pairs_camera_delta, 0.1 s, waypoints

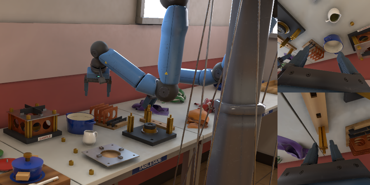R 48 69 2000, -42 73 53, -70 12 -71, 37. L -185 0 1637, -11 78 61, -99 -5 -12, 86. Base. Camera 613, 7 -97 -23

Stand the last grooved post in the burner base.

R: position x=-1 y=-1 z=+0 rotation rx=-0.5 ry=-0.1 rz=-0.4 grip=-37 | L: position x=+0 y=+0 z=+0 rotation rx=+0.2 ry=+0.3 rz=+0.1 | base forward=+0 left=+0 turn_left=+0.0
